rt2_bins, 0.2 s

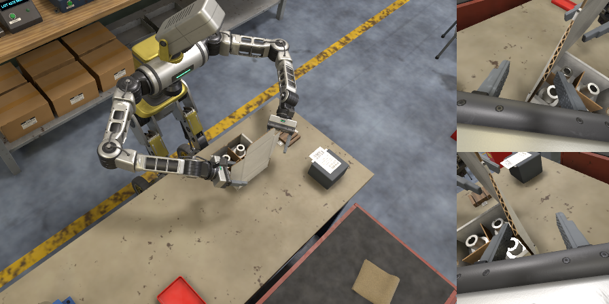R 574 -119 141, 48 75 -45, 85 -53 1, 70. L 578 75 141, 43 -78 -45, -88 -48 -1, 70. Base. Camera 1025 -786 1429, -35 45 -82, 70 70 8

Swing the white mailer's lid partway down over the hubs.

0 134 134 129 128 128 157 93 134 122 128 128 127 100 92 128 128 128
